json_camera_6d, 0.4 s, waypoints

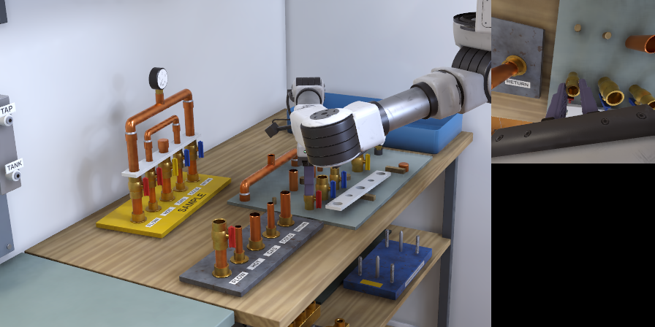R 144 55 1854, 4 94 34, 10 -35 93, 21. Base. Camera 756, -4 -94 -34
{"arm": {"position": [0.144, 0.055, 1.854], "rotation": [-0.995, 0.000, 0.104, 0.097, -0.346, 0.933], "gripper": 0.021}, "base": [0.000, 0.000, 0.000]}

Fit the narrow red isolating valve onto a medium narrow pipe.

{"arm": {"position": [0.137, 0.010, 1.829], "rotation": [-0.995, 0.000, 0.104, 0.097, -0.347, 0.933], "gripper": 0.000}, "base": [0.000, 0.000, 0.000]}
